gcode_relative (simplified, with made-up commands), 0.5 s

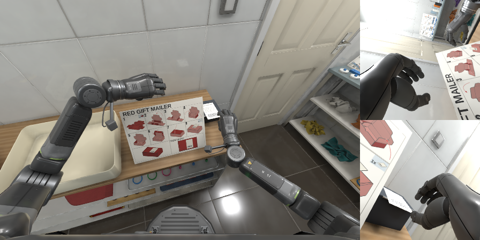R 531 -200 907, 81 0 -58, 58 0 81, 24, tips 15 27 124, 21 66 126, 4 66 126, -12 67 122, -28 69 109. L 495 94 1096, 67 -26 -69, -1 93 -36, 34, tips 15 -22 124, 21 -71 125, 4 -72 125, -12 -72 122, -28 -74 109. Base. Head 0 50. Camera 70 0 1450, 64 0 -77, 0 -100 0

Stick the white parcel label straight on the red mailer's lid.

T1 G91 G1 X35.1 Y18.3 Z-27.2 A-0.2 B-9.3 C0.2 S25.0
T2 G91 G1 X0.4 Y0.2 Z-0.2 A0.0 B0.0 C0.0 S34.2
